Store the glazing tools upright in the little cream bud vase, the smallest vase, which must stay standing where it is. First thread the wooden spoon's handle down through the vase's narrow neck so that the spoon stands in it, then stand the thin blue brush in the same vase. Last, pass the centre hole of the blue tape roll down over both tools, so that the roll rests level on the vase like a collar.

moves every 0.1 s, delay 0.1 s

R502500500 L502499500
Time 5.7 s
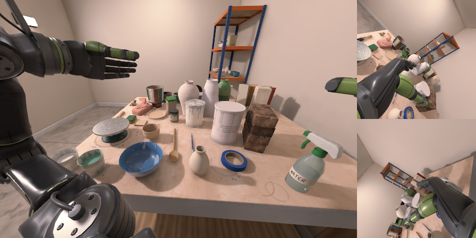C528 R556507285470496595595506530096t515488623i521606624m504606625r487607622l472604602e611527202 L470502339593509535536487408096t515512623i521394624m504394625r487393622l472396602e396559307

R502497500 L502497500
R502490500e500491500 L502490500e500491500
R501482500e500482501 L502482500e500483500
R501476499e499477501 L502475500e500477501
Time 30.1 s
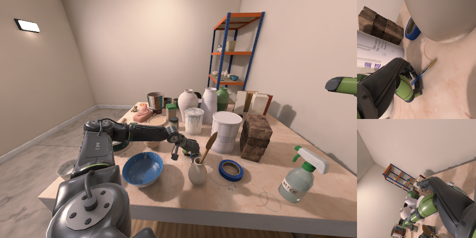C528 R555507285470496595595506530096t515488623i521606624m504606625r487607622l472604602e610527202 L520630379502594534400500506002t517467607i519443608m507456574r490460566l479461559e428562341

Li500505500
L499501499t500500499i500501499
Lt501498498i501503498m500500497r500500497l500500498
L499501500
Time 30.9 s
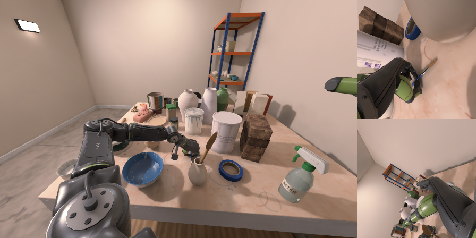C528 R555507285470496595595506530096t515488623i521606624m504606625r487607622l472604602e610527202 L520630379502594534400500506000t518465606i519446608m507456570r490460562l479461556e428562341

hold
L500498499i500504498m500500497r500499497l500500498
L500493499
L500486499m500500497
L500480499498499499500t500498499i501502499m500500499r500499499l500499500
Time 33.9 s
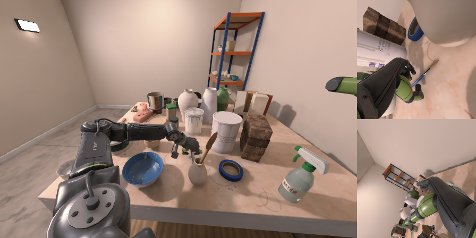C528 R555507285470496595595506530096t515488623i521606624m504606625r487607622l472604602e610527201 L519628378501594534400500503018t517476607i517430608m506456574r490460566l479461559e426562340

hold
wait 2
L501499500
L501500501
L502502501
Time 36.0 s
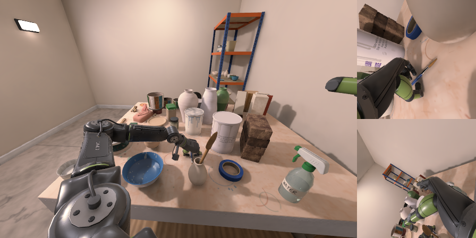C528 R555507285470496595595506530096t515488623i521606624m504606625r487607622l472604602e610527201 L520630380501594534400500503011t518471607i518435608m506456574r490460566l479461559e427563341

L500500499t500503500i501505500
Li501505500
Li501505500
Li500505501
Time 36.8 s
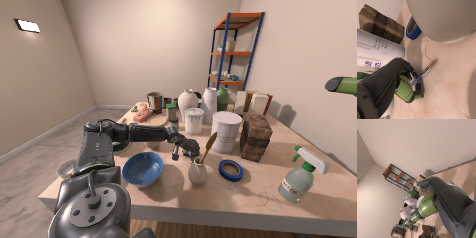C528 R555507285470496595595506530096t515488623i521606624m504606625r487607622l472604602e610527202 L520630380501594534400500503008t518474607i519445608m506456574r490460566l479461559e427563341

Lt500494498i501502498m500500498r500500498l500500498
Li500502498m500500497r500500497l501500497
Lm500500497
Lt500498500i500503500m500500497r500500497l501499497
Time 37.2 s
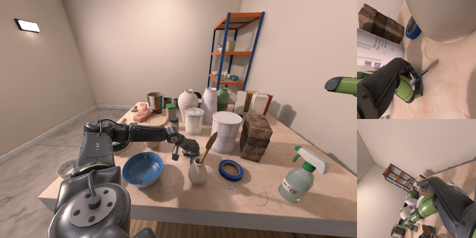C528 R555507285470496595595506530096t515488623i521606624m504606625r487607622l472604602e610527202 L520631379501594534400500503003t518469605i520448606m506456572r490460564l479461558e427563341

Lm500500497r500500497
Lt500498499m500500497l500500498
Lm500500497r500500497l500500498
hold
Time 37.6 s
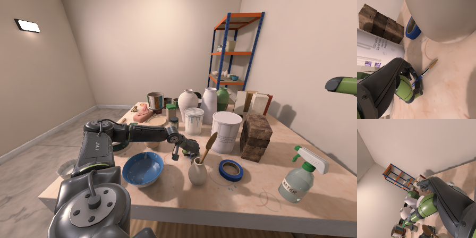C528 R555507285470496595595506530096t515488623i521606624m504606625r487607622l472604602e610527202 L520631379501594534400500503002t518468606i519448607m506456569r490460561l479460555e427563341

Lm500500497r500499498l500499498
hold
hold
L500492499m500499499r499499499l500499499
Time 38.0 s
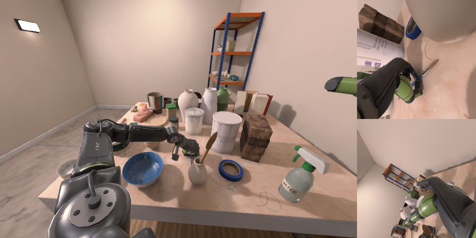C528 R555507285470496595595506530096t515488623i521606624m504606625r487607622l472604602e610527202 L520631379501594534400500503002t518468606i519448607m506456565r490459558l479460553e427563341

L500484499
L501478500497498499500t500499499
L501475500493496497500t499500500m500500501r500500501l500500501
L500470500489494496500m500501502r500500502l501501502
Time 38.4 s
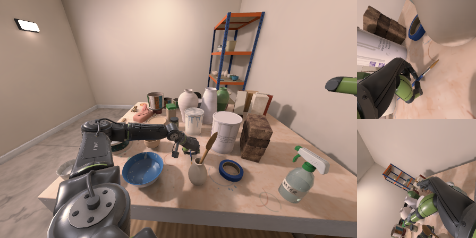C528 R555507285470496595595506530096t515488623i521606624m504606625r487607622l472604602e610527201 L519626379501595532400500502002t518468606i519448608m506455564r490458557l478459552e427562340

L499467498487493495500m500501503
L499465496485492495500
L499466492484491495500
L499466490485491495500
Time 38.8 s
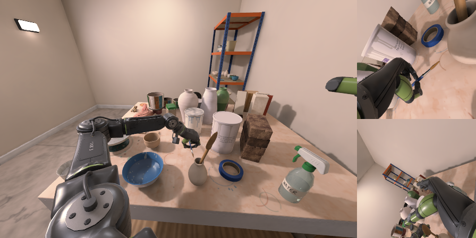C528 R555507285470496595595506530096t515488623i521606624m504606625r487607622l472604602e611527201 L519613378505599514401506491002t517469606i519448607m507456567r490459559l479460554e425560339

L498467488485492495500
L497468487485492495500
L497469487485491495500
L498468487484491495500
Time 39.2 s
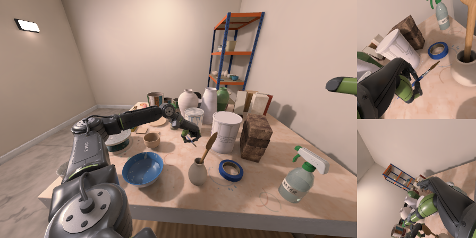C528 R555507285470496595595506530096t515488623i521606624m504606625r487607622l472604602e611527201 L519599373512599492403510477002t517469606i519448607m507456567r490458559l479460554e423559338

L498469487484492495500
L498469487485492494500
L497469487485492494500
L497468486484492495500
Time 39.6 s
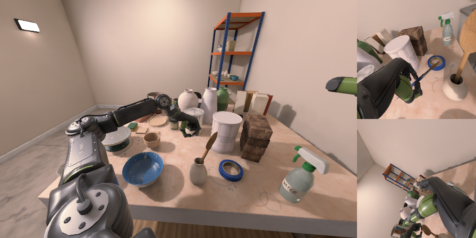C528 R556507285470496595595506530096t515488623i521606624m504606625r487607622l472604602e611527201 L518585367522594472408510462002t517469606i519448607m507456567r490458559l479460554e421558336

L497468486484492495500
L498469486485492495500
L498470486485492495500
L499472486485492495500
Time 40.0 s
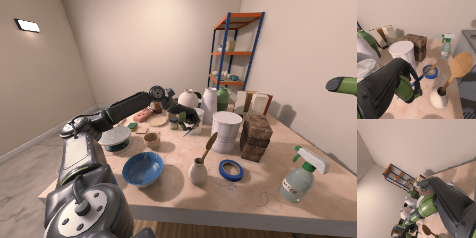C528 R556507285470496595595506530096t515488623i521606624m504606625r487607622l472604602e611527201 L517572361533583455414506449002t517469606i519448607m507456567r490458559l479460554e418558334

L500475485484492495500
L503479484484492495500
L505483484485491495500
L508488483485491495500
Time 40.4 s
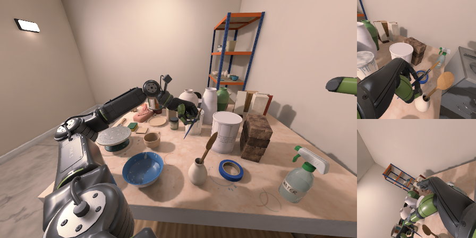C528 R556507285470496595595506530096t515488623i521606624m504606625r487607622l472604602e611527201 L518561354545568442422499438002t517469606i519448607m507456567r490458559l479460554e416558332

L511493482485492494500
L514499481485492494500
L515503482486492495500e494503495
L514505485489494496500e497503498
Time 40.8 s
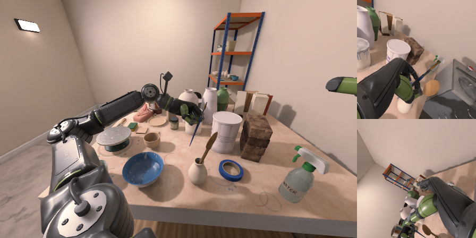C528 R556507285470496595595506530096t515488623i521606624m504606625r487607622l472604602e611527201 L522557347558550435430490429002t517469606i519448607m507456567r490458559l479460554e413558329

L511505489492496497500e498502499
L506503494e498500499
Le499500500
hold
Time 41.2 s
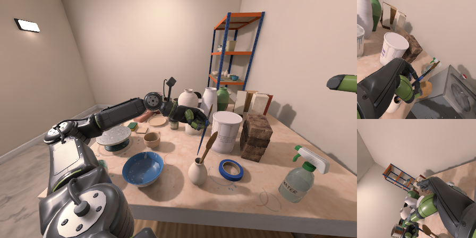C528 R555506285470496595595506530096t515488623i521606624m504606625r487607622l472604602e611527201 L527559342564539434434483427002t517469606i519448607m507456567r490458559l479460554e412558329

hold
hold
L503504499498499499500
L505510499496499498500
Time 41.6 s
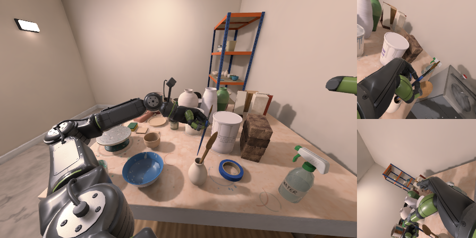C528 R555507285470496595595506530096t515488623i521606624m504606625r487607622l472604602e611527201 L527559342564539434434484427002t517469606i519448607m507456567r490458559l479460554e412558329

L503514498
L500515498
L499516497
L498516497
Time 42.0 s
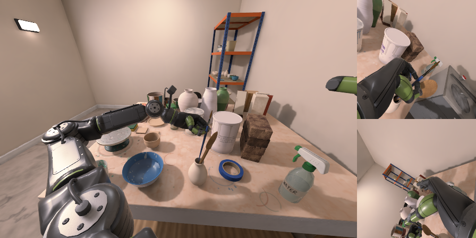C528 R555507285470496595595506530096t515488623i521606624m504606625r487607622l472604602e611527201 L528565342565535433434482427002t517469606i519448607m507456567r490458559l479460554e411558328

L497516498
L497516498
L498519497
L497521497
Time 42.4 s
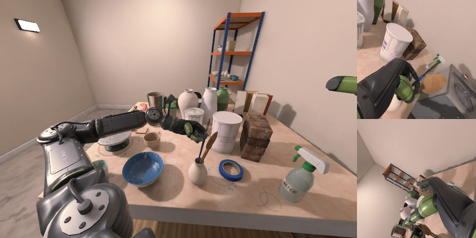C528 R555507285470496595595506530096t515488623i521606624m504606625r487607622l472604602e611527201 L527573341565535433434482427002t517469606i519448607m507456567r490458559l479460554e409558326

L497522497
L497523497
L497523497
L497522497
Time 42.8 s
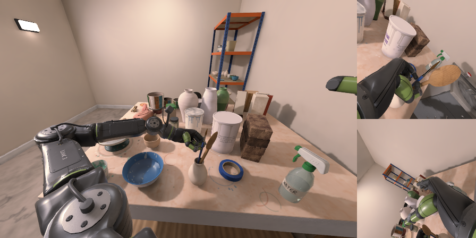C528 R555507285470496595595506530096t515488623i521606624m504606625r487607622l472604602e611527201 L525583340565535433434482427002t517469606i519448607m507456567r490458559l479460554e408559325

L497520498
L497518498
L498514498
L498511498
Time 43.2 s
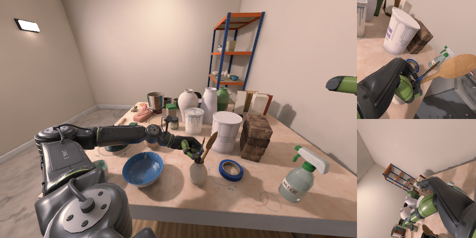C528 R555507285470496595595506530096t515488623i521606624m504606625r487607622l472604602e611527201 L524592339565535433434482427002t517469606i519448607m507456567r490458559l479460554e408559324

L499506499
hold
L501499499
hold
hold
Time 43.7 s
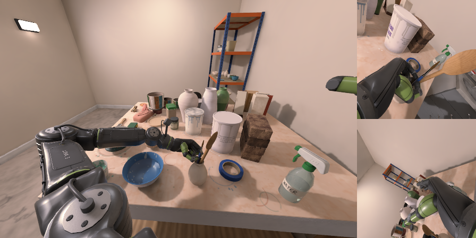C528 R555507285470496595595506530096t515488623i521606624m504606625r487607622l472604602e611527201 L523594339565535433434482427002t517469606i519448607m507456567r490458559l479460554e407559324

hold
Li500501499
Li500501500
Lt500502500i500498500
Lt500505501i500496500
Lt499512500i498483499m500500502r500500502l500500501
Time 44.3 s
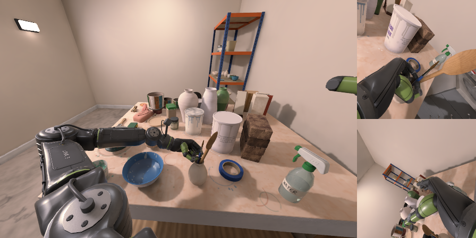C528 R555507285470496595595506530096t515488623i521606624m504606625r487607622l472604602e611527201 L524594339565535433434482427002t517469606i519448608m507456567r490458559l479460554e408559324

Lt500508500i498485500m500501503l500501503
Lt500501499m500500505r500499503l500501504
Lm500500505r500500502l500501504
Lt500497500r500500502
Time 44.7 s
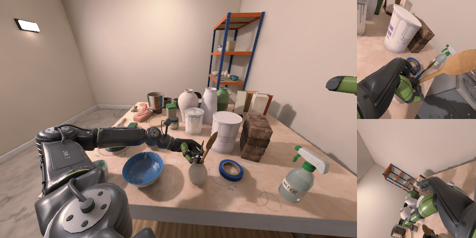C528 R555507285470496595595506530096t515488623i521606624m504606625r487607622l472604602e611527201 L524594339565535433434482427019t517478606i517432607m506457570r490458562l478460556e408559324

Lr500500502
Lr500500502l501500501
hold
Lr500501501
Rt501489496i501507497m500513497r498514495l497505497
Rt501483492l496504498 Lr500501501
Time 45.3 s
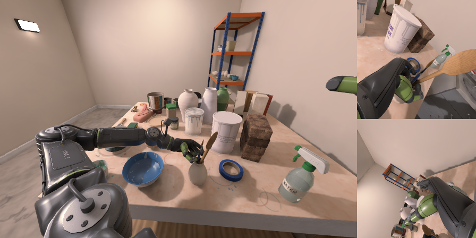C528 R555507285470496595595506530096t515488623i521606624m504606625r487607622l472604602e611527201 L523594339565535433434482427016t517475606i517432607m506457574r490459565l479461559e408559324

Rt501485493m500511497r498514494l496504498
Ri501506497m500507498r498513492l497504497
Ri501506497m500505499r498513492l498504497
Rr498512491
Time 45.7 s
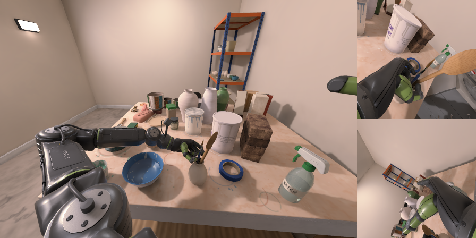C528 R555507285470496595595506530096t516472616i522610623m504620622r485624615l468609600e611527201 L523594339565535433434482427016t517475606i517432607m506457574r490460566l479461559e408559324

Ri500506497r499510492l499504497
Ri500506497l499504497
Ri500506497l499504497
Ri501506497r500502499l499504497
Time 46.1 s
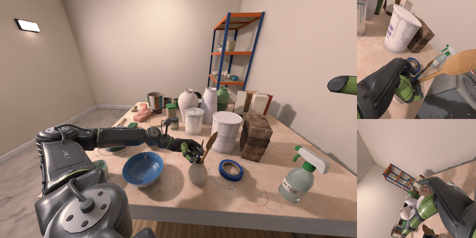C528 R555507285470496595595506530096t516471616i522613621m504624622r483638604l466613596e611527201 L523594339565535433434482427016t517475606i517432607m506457574r490460566l479461559e408559324

Ri501506497r500501499l499504496
Ri501506496l499503496
Rl499503496
Ri500503498
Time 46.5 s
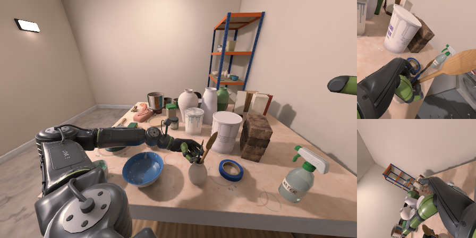C528 R555507285470496595595506530096t516471616i523620618m504624622r483639603l465617593e611527201 L523594339565535433434482427016t517475606i517432607m506457574r490460566l479461559e408559324

Ri500504498
R501499498l498503496
hold
R501499498
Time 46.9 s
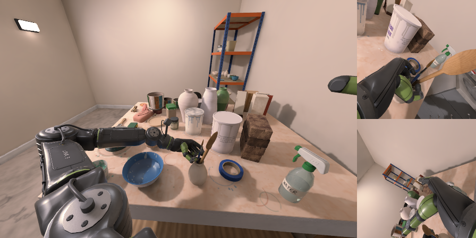C528 R556506285470496595595506530096t516471616i523623616m504624622r483640603l465617592e611527201 L523594339565535433434482427016t517475606i517432607m506457574r490460566l479461559e408559324

Rl499504496
hold
R501500500 L500499500
R503507505498499499500l499502497 L497498503
R504516512496498497500 L492496507
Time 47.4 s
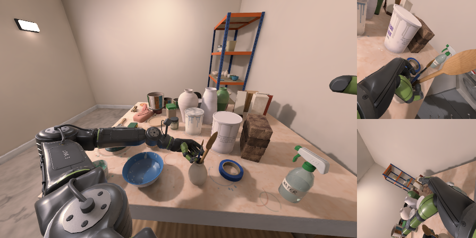C528 R556507285470496595595506530096t516471616i523623616m504624622r483640603l464621589e611527201 L523594339565535433434482427016t517475606i517432607m506457574r490460566l479461559e408559324

R507526520493497496500e501507504 L487494513e494505493
R508534526491497495500l499503497e505517510 L483492517
R509539529490496493500e505523513 L480487520
R509541531490496493500e504521512 L479483521
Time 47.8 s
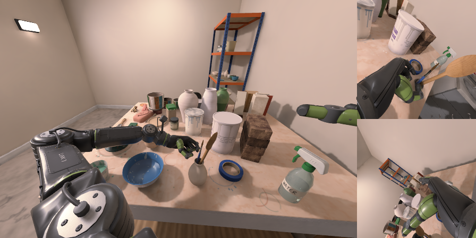C528 R558518293467507594594503533096t516471616i523623616m504624622r483640603l464620589e613532204 L518592345565535433434482427016t517475606i517432607m506457574r490460566l479461559e405561322

R509539530490496494500l500501499 L481478520
R509539530490496494500 L483475518
R509539530490496493500 L485472516
R508539530490496493500 L486470515
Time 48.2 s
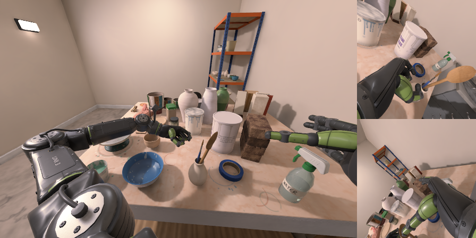C528 R561536307463525589592500539096t516471616i523623616m504624622r483640603l463622587e614540208 L510584354565535433435482427016t517475606i517432607m506457574r490460566l479461559e404561319

R508539530490496494500 L486470515
R509539531490496494500 L486470515
R509539530490496493500e494507519 L486470515
R508540529490496493500e492505521 L486469514
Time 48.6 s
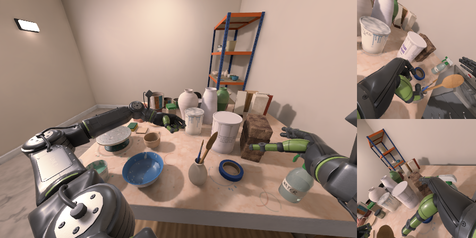C528 R565554321460542582589497545096t516471616i523623616m504624622r483640603l463622587e613546215 L503571361565536433435482427016t517475606i517432607m506457574r490460566l479461559e404561320

R508541527490496494500e492505520 L486469514
R508542525490497494500e492508520 L486470514
R509544521490497493500 L486470514
R508546518490496493500 L487470514
